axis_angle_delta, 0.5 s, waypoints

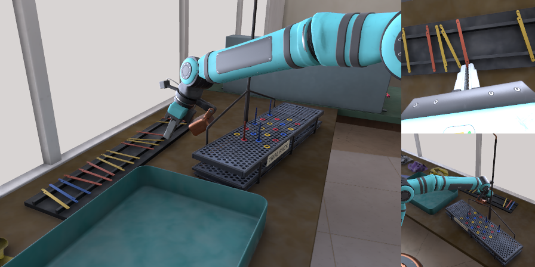R 914 22 39, 37 20 -91, 47 -88 0, 5. Base. Camera 189 600 438, 65 -65 -39, -70 -72 2

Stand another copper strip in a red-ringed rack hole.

position: -2.6 -1.9 8.2; rotation: -0.51 -0.23 0.83 41.0; gripper: 0.6
base: 0.0 0.0 0.0
